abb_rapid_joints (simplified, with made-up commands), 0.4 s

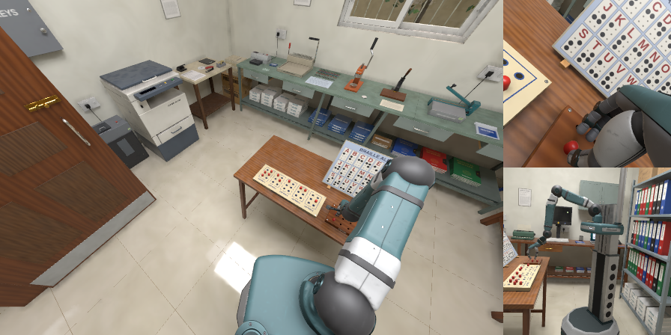R joints 26 63 112 -32 0, 517 -201 63, 0 0 -100, 90 -43 0, 23, tips 15 28 125, 21 65 126, 4 66 125. Torso joints 795. Base. Camera 14 190 962, 62 14 -78, 22 -98 0
MoveAbsJ [25.5,62.6,112.5,-31.9,0.0], v10, fine, tool0;
g_MoveTo 22.6;
Set_thumb [14.9,28.0,124.6];
Set_index [21.5,65.3,125.9];
Set_middle [4.0,65.9,125.4];
Set_torso [795.1];
Set_base [0.0,0.0,0.0];

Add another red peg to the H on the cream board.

MoveAbsJ [25.4,66.3,109.9,-33.2,0.0], v60, fine, tool0;
g_MoveTo 9.2;
Set_thumb [15.0,35.0,124.6];
Set_index [21.5,57.0,126.0];
Set_middle [4.0,60.0,125.5];
